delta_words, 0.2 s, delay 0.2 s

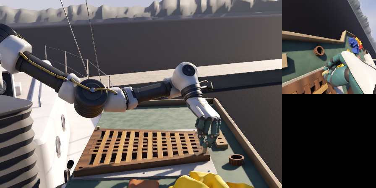R 178 390 1045, -16 98 -15, 62 -2 -78, 2, tips 15 38 124, 25 57 126, 7 52 125, -10 43 56, -22 42 51. Base. Camera 448, -1 21 98, 100 5 0

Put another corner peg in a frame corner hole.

R left 6 down 4 near 6 tipaway 8 tipright 11 close 2t501508498i498494497m500499500r500500500l501500500 B500500500
